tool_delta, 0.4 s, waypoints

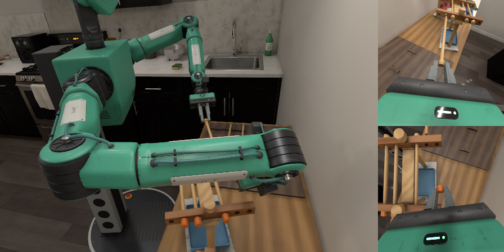R 123 442 431, -11 86 49, 97 -3 25, 17. L 35 473 852, 8 53 -85, -100 0 -9, 17. Base. Camera 1504, -4 51 86, 100 8 0

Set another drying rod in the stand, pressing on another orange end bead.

R443447462492526515483 L500500500500500500483 B500500500
